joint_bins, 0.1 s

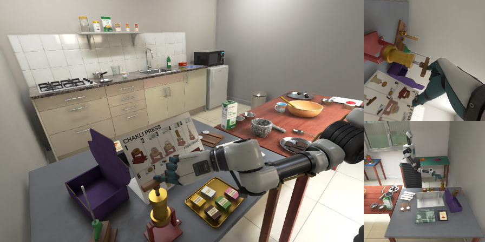R joints 29 9 59 -48 -29 -13, 653 -416 237, 34 -85 -41, 93 36 4, 67, tips 15 -10 124, 11 101 125, 6 44 74, -10 40 66, -21 39 60. Torso joints 456. Base. Camera 770 -4 594, -33 -85 -41, -93 38 -5

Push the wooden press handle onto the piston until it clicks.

129 128 124 124 131 133 183 128 128 128 128 128 128 128 128 128 128 128 128 128 128 128 128 128 128 128
